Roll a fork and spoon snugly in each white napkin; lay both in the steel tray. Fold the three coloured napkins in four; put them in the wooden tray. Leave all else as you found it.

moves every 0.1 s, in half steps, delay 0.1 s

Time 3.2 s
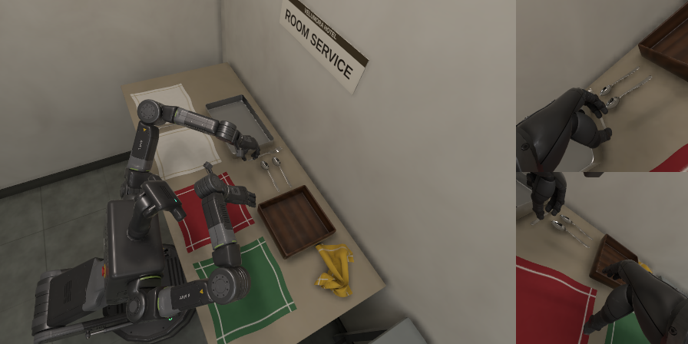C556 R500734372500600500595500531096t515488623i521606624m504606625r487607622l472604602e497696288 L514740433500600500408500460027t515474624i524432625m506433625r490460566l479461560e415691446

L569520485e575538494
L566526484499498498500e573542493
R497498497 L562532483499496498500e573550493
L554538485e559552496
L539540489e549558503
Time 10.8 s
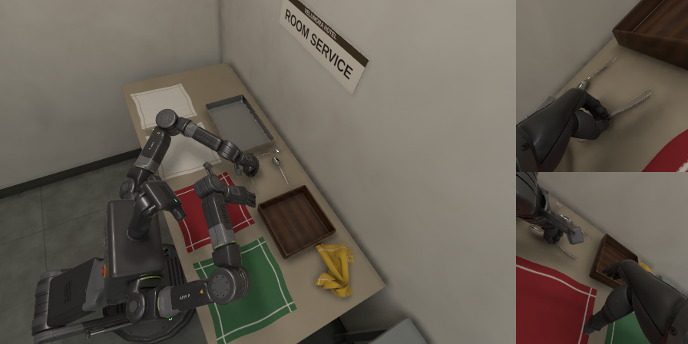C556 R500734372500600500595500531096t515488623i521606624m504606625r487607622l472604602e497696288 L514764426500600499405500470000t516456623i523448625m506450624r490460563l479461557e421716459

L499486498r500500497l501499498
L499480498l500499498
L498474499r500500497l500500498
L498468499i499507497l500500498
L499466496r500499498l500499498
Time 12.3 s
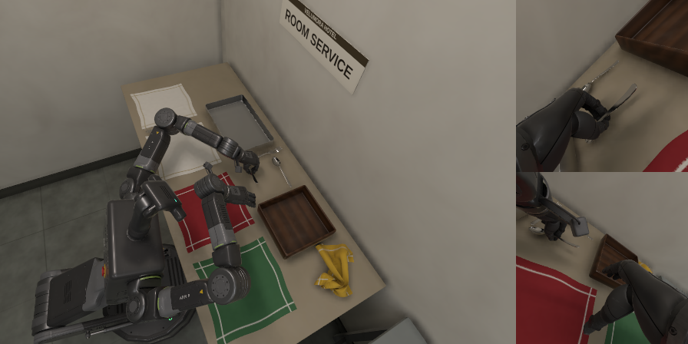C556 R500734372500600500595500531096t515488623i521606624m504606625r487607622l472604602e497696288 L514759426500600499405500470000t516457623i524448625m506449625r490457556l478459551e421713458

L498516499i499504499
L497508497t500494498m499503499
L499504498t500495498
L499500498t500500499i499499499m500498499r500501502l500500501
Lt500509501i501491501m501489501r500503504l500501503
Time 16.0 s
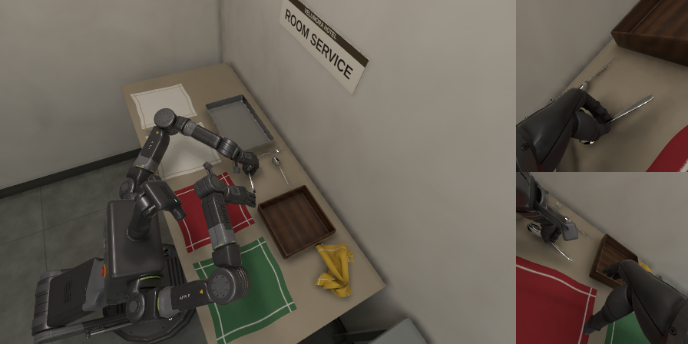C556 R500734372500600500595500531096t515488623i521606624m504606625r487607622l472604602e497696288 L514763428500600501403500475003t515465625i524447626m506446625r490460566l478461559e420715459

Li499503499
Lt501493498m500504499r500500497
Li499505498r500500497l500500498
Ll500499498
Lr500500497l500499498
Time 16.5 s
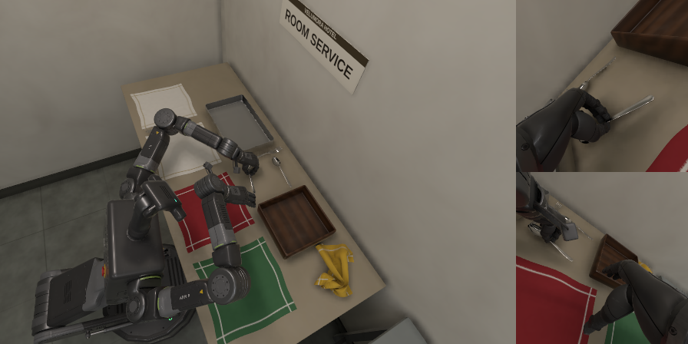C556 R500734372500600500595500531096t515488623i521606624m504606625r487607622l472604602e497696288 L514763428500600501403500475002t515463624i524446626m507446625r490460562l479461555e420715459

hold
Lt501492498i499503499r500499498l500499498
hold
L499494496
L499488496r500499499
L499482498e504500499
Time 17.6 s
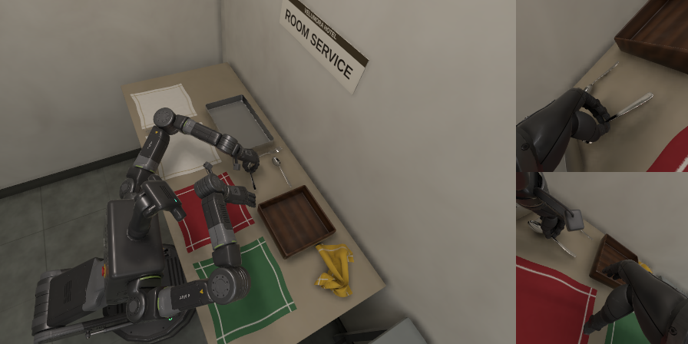C556 R500734372500600500595500531096t515488623i521606624m504606625r487607622l472604602e497696288 L514756428500600500403500475002t515463624i523446625m507445626r490458558l478459553e420713458

hold
hold
L482490503
L465484508500498500500
L444482515
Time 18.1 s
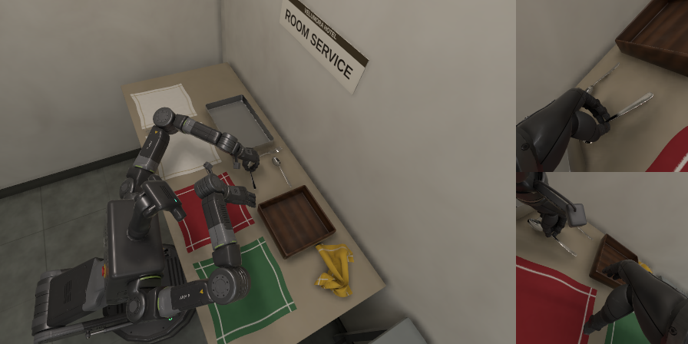C556 R500734372500600500595500531096t515488623i521606624m504606625r487607622l472604602e497696288 L513754428500600500403500475002t515463624i523446625m507445626r490458558l478459553e419713459

L430482523500498500500
L416482533500498500500
L410482541500496500500e421540524
L405486547501496502500i500503499r500499499
L406490551501496502500
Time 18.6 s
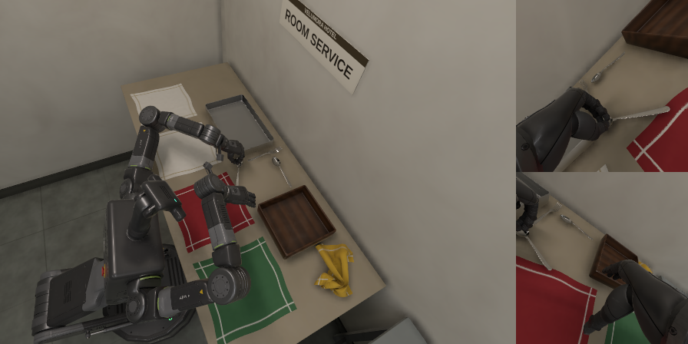C556 R500734372500600500595500531096t515488623i521606624m504606625r487607622l472604602e497696288 L494750436501600500404501472000t516458623i523448625m506448624r490458558l478459553e401718464

L412490549
L443494532
Lt500496499
hold
L499498498500500500500t500498500i499501500
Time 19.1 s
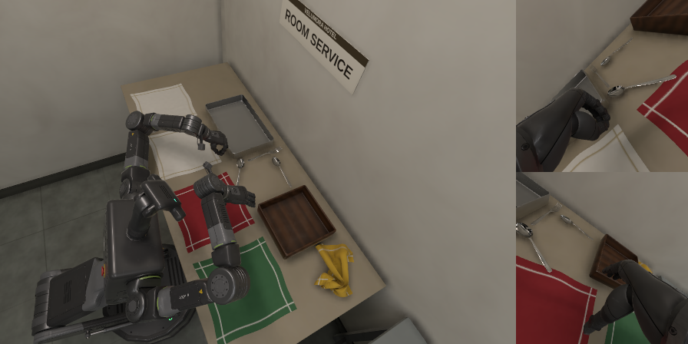C556 R500734372500600500595500531096t515488623i521606624m504606625r487607622l472604602e497697287 L477749446500600500404501471000t516458623i524448625m506448624r490458557l478459552e385728466

Lt500499500r500500501l500500501
L498496499i500502500r500501502
Lm500501500l501501502
hold
Lt500501500i500497501m500502499
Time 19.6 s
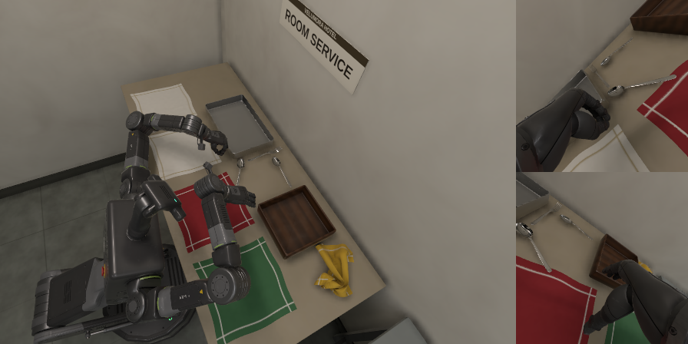C556 R500734372500600500595500531096t515488623i521606624m504606625r487607622l472604602e497697287 L477749446500600500404501471000t516458624i524448625m506448624r490458559l478459554e385728466

Lt499515503i501483504m499508490r500500501
Lt500528504i499465503m498513473r500500502l500500501
Lt500541501i493459499m499509459r499500503l500500502
Lt501536497i493468496m500500463r499500504
Lt500527495i495481496m502497481l500500502
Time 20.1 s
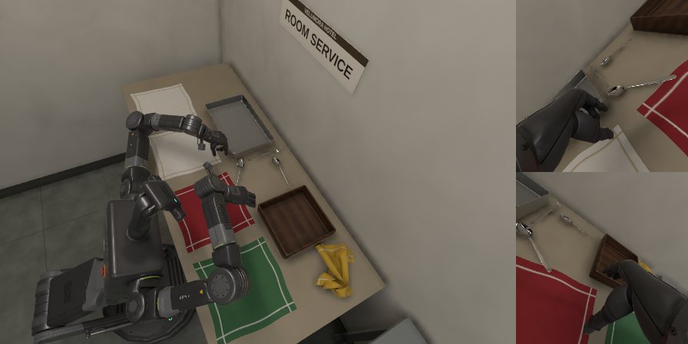C556 R500734372500600500595500531096t515488623i521606624m504606625r487607622l472604602e497697287 L477749446500600500404500471030t515485628i522419629m504462597r490459561l479460555e385728466

Li496486496r500500502l500500502
Lm501498497r500500502
Ll500500502
L501496496t500490501i499506500r500501501l501501502
L506496492500504500500t500485501i500512501
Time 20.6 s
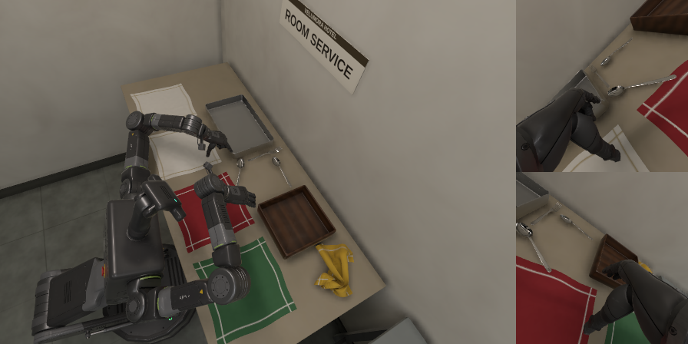C556 R500734372500600500595500531096t515488623i521606624m504606625r487607622l472604602e497697287 L477749446500600500404500471070t515511623i515395624m506457575r490459565l478460558e385728466

L514498490500506500500t500485498i500512501
L521498486500510500500t500488491i500511493
L528498482502512499500t500487483i500513485
L532498481502514499500i501512483
L534500480500514500500t500490490i501510489
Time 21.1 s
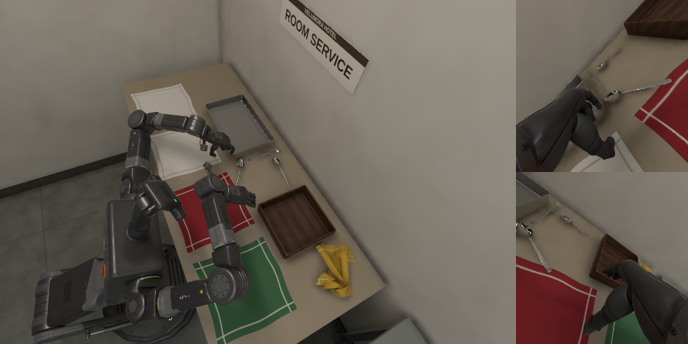C556 R500734372500600500595500531096t515488623i521606624m504606625r487607622l472604602e497697287 L482749443500600500403500477038t516489616i515416618m506456574r490460566l479461560e388726466

L535500478500516500500t501489497i501510496
L535502478500516500500t501489499i501510499
L535504478500516500500t500500499i500501500
L535504478499514498500t500499499i500502499m500500497r500500498l500500498
L535506478499514498500t500502500i500504500m499500500r500500501l500500499
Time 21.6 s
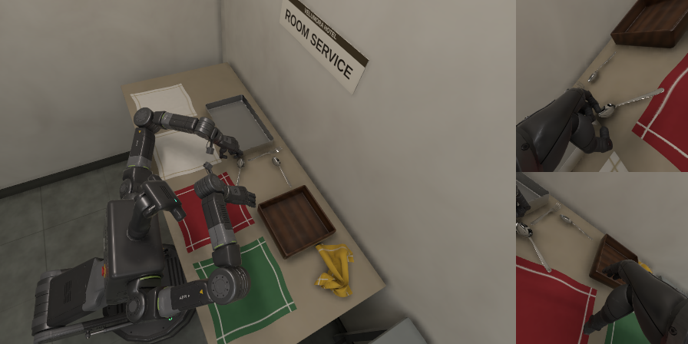C556 R500734372500600500595500531096t515488623i521606624m504606625r487607622l472604602e497697287 L491750438500600500400500491017t516475606i517431607m506456574r490460566l479461560e396721465

L533510478500516500500t501495500m500500501r500500501l500500501
L530514481500516500500r500500501l500500501
L527518484500514500500t501496500i500501500
L519522486499512498500t500499500
L512520491499510498500i501503499m500500499r500500499l501500499
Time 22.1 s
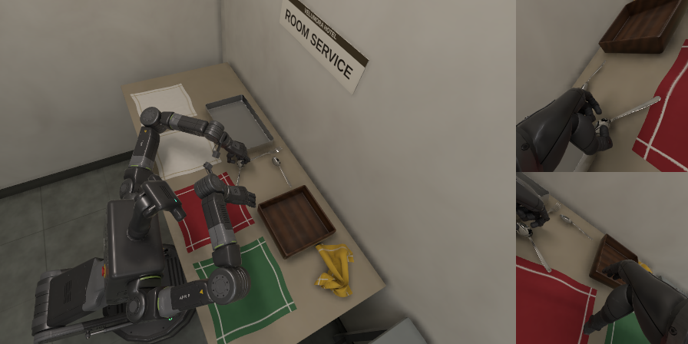C556 R500734372500600500595500531096t515488623i521606624m504606625r487607622l472604602e497697288 L500754434500600500400500505012t517473606i517434608m506457575r490460566l478461560e404719464

L505516495500508500500i500501500m500500499r501500500l501500500
L501510498t500499500i500501500r500500499
Li499499500r500500501
Li500499500m500500501
hold
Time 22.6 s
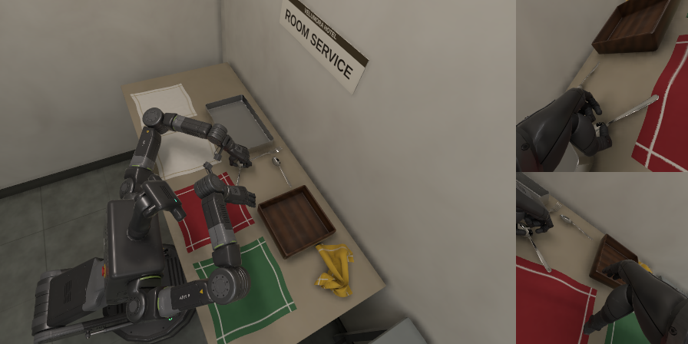C556 R500734372500600500595500531096t515488623i521606624m504606625r487607622l472604602e497696288 L502758433500600500401500510011t517471606i518435607m506457574r490460566l479461560e405720464

hold
L499508498e503512503
L498520499501500498500
L498528499
L499526498
L499522498
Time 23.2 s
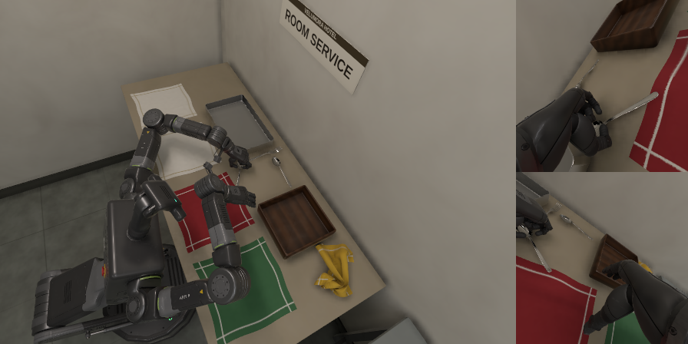C556 R500734372500600500595500531096t515488623i521606624m504606625r487607622l472604602e497696288 L502762433501600501401501510011t517471606i518435607m506457575r490460567l479461560e405723465

L499516498
L499510498
L499506498
hold
hold
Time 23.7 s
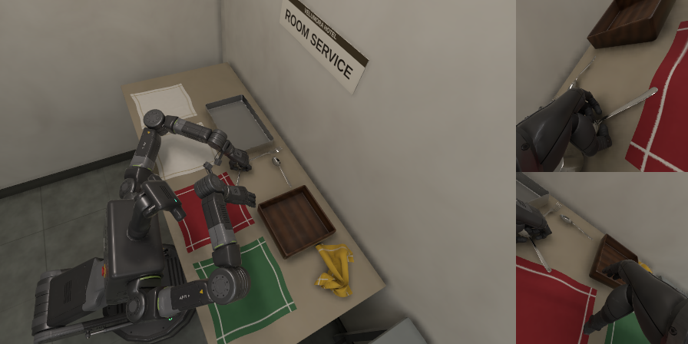C556 R500734372500600500595500531096t515488623i521606624m504606625r487607622l472604602e497696287 L502767433501600500401501510011t517471606i518435607m506457575r490460567l479461560e405724465

Lt500498500i500502500
Lt500495500i500505500
hold
Li501505500
Li501505500
Lt500499500i500505500
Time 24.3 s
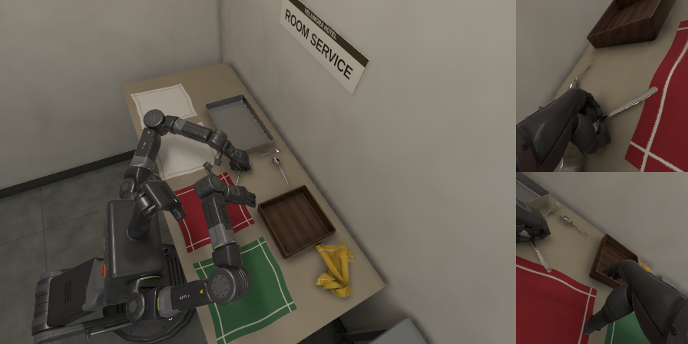C556 R500734372500600500595500531096t515488623i521606624m504606625r487607622l472604602e497696287 L502767433501600500401501510003t517466606i518440608m506457575r490460567l479461560e405724465

Lt500498500i500505500
Lt500497500i500505500
Lt501497500i501505500
Lt500499500i500501500
Lt501499499i501502499m500500499r500500499l500500499
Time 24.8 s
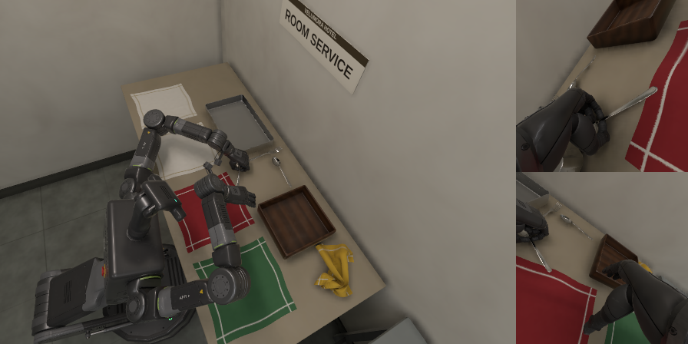C556 R500734372500600500595500531096t515488623i521606624m504606625r487607622l472604602e497696287 L502767433501600500401501510000t517464607i519446609m506457574r490460567l479461560e405724465

Lt501497498i501503497m500500497r500500497l500500498
Ll501500497
L497498497t500496498i500504498m500500497r500500497
Lm500500497r500500497l501500497
Lm500500497r500500497
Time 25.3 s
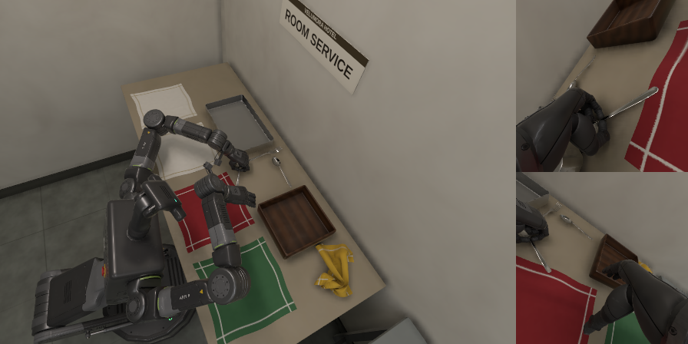C556 R500734372500600500595500531096t515488623i521606624m504606625r487607622l472604602e497696288 L502767433501600500401501510000t518464606i519447607m506456571r490460563l479461557e405724465

Lm500500497r500500497l500500498
Lm500500497r500500497l500499498
hold
Lm500500497r500499498
L499492498m500499498l500499499
L499488498
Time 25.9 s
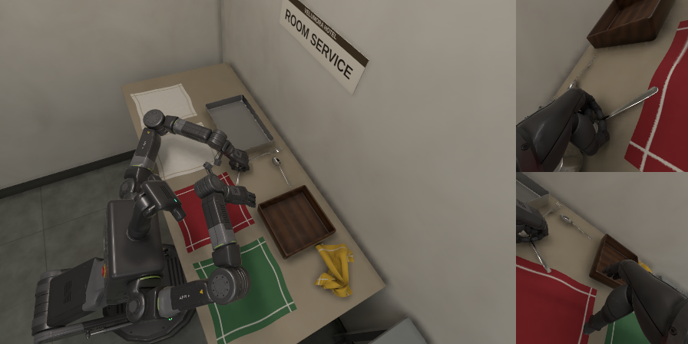C556 R500734372500600500595500531096t515488623i521606624m504606625r487607622l472604602e497696288 L502767433501600500401501510000t517464606i519447607m507456566r491460559l479460553e405724465

L499482498r499499499l500499499
L499480498
L499476496
L499478496
hold
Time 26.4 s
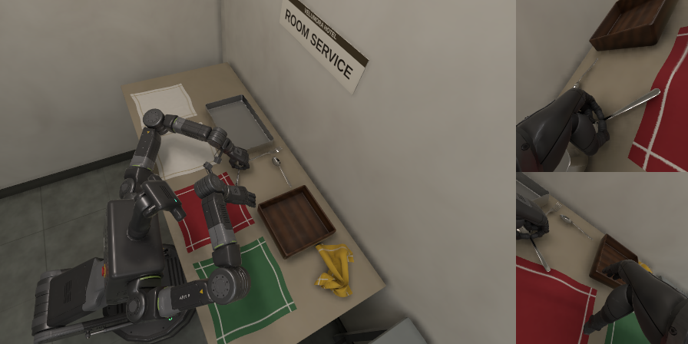C556 R500734372500600500595500531096t515488623i521606624m504606625r487607622l472604602e497696288 L502762433501600500401501510000t517463606i519448607m507456565r490459558l478459552e405722465

L499492498
hold
hold
hold
Le501486496
Le498474492
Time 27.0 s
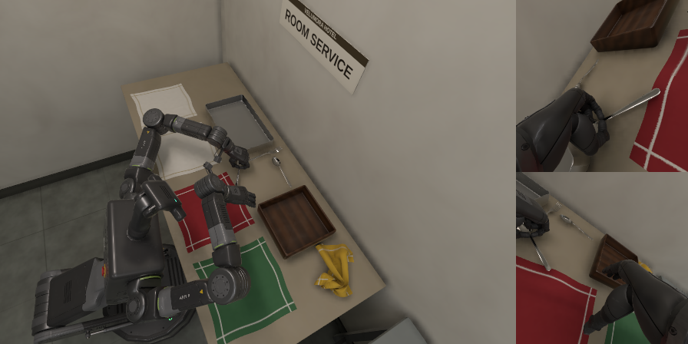C556 R500734372500600500595500531096t515488623i521606624m504606625r487607622l472604602e497696288 L502761433501600500401501510000t517463606i519448607m507456565r490459558l478459552e405722465

Le497462488
Le496454485
Le497452482
Le499456482
L499498498e500454479
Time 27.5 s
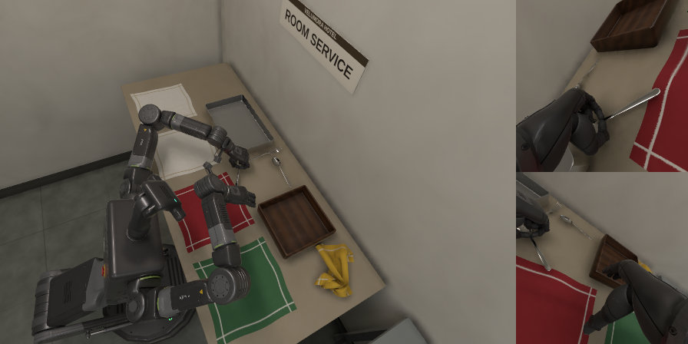C556 R500734372500600500595500531096t515488623i521606624m504606625r487607622l472604602e497696287 L502761433501600500401501510000t517463606i519448607m507456565r490459558l478459552e403712462

Le501452475
Le503450472
Le504450470
Le506450467
Le509454466
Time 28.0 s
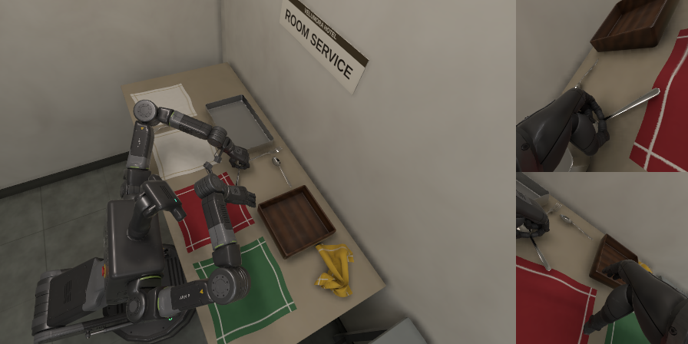C556 R500733372500600500595500531096t515488623i521606624m504606625r487607622l472604602e497696287 L502761433501600500401501510000t517463606i519448607m507455565r490459558l478459552e403699455

Le511454464
L497496497e509460466
L487492489
L474490480e482498501
L454486477e460512513
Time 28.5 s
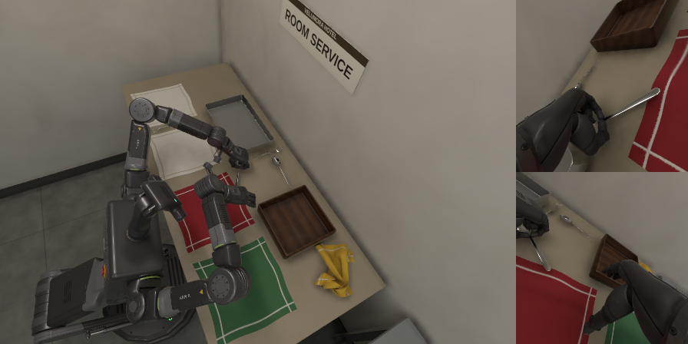C556 R500734372500600500595500531096t515488623i521606624m504606625r487607622l472604602e497696288 L501761432501600500401501510000t517463606i519448607m507455565r490459558l478459552e403688447

L439484482e443512511
L422486495501498502500e426514510
L412486505501496502500e412520512
L408488519500492500500e405530509
L410492529500488500500e404538506
